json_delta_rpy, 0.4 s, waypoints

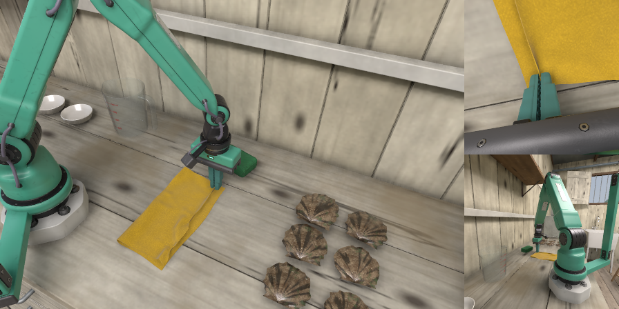R 391 -37 17, 0 0 -100, -70 72 0, 2. Camera 230 -590 607, 26 71 -65, 95 -32 3

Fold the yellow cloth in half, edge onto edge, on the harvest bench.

{"arm": {"position": {"x": 10.3, "y": -10.6, "z": 3.4}, "grip": 0.00}}
